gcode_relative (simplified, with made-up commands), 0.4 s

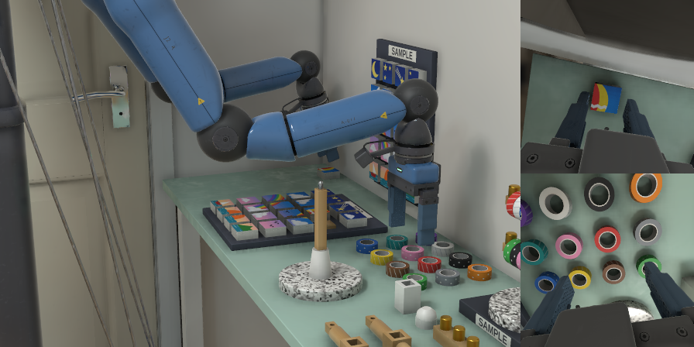R 549 -362 77, 0 0 -100, 0 -100 0, 94. L 655 253 60, 28 1 -96, 3 -100 0, 46. Base. Camera -149 -1628 568, 31 91 -26, 95 -32 -1

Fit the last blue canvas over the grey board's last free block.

T2 G91 G1 X0.3 Y-1.0 Z-25.6 A0.0 B0.0 C0.0 S56.2
